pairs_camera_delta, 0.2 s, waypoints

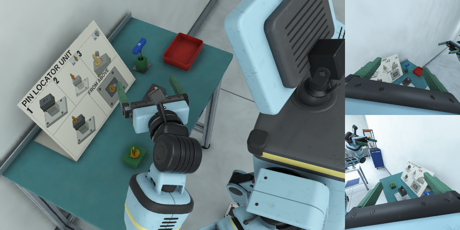R 166 -408 1093, -83 55 -13, -56 -78 28, 110. L -57 -68 800, -31 -68 67, 95 -17 27, 110. Base. Camera 2023, 0 -54 -84

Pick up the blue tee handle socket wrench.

R: position x=+2 y=+0 z=-1 rotation rx=+0.0 ry=-0.1 rz=+0.1 | L: position x=+2 y=+0 z=-2 rotation rx=+0.1 ry=-0.1 rz=+0.1 | base forward=+37 left=-13 turn_left=+0.2
